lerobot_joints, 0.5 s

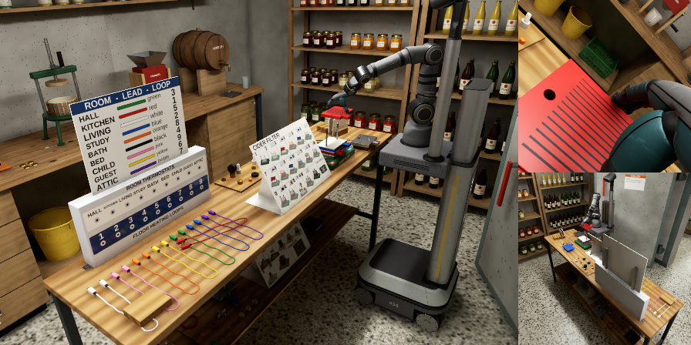R joints -33 -9 7 119 -33 44 62, 392 210 255, 1 3 -100, 100 -3 1, 81, tips 13 -19 99, 18 92 102, 3 90 104. Torso joints 594. Base. Camera -371 1874 823, 54 -72 -44, -81 -58 -4
{"j1.pos": -33.3, "j2.pos": -8.8, "j3.pos": 7.0, "j4.pos": 119.4, "j5.pos": -32.7, "j6.pos": 44.0, "j7.pos": 61.6, "grip.pos": 100, "thumb_x.pos": 12.7, "thumb_y.pos": -19.4, "thumb_z.pos": 99.4, "index_x.pos": 18.2, "index_y.pos": 91.9, "index_z.pos": 102.5, "middle_x.pos": 3.2, "middle_y.pos": 90.3, "middle_z.pos": 104.3, "t1.pos": 593.8, "forward.pos": 0.0, "left.pos": 0.0, "turn_left.pos": 0.0}

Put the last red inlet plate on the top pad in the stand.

{"j1.pos": -30.0, "j2.pos": -1.9, "j3.pos": 4.7, "j4.pos": 123.1, "j5.pos": -38.4, "j6.pos": 32.3, "j7.pos": 65.0, "grip.pos": 100, "thumb_x.pos": 12.6, "thumb_y.pos": 1.2, "thumb_z.pos": 105.5, "index_x.pos": 17.9, "index_y.pos": 81.4, "index_z.pos": 105.5, "middle_x.pos": 3.4, "middle_y.pos": 76.7, "middle_z.pos": 105.6, "t1.pos": 593.8, "forward.pos": 0.0, "left.pos": 0.0, "turn_left.pos": 0.0}
